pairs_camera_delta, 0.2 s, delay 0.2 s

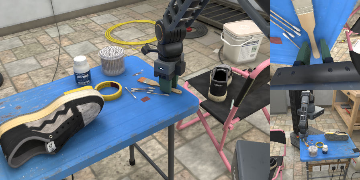R 108 -15 919, 4 82 57, 58 -49 66, 28. Camera 528, -4 -82 -57

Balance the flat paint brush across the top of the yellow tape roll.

position x=+0 y=+1 z=+0 rotation rx=+0.0 ry=-0.4 rz=-0.3 grip=-28
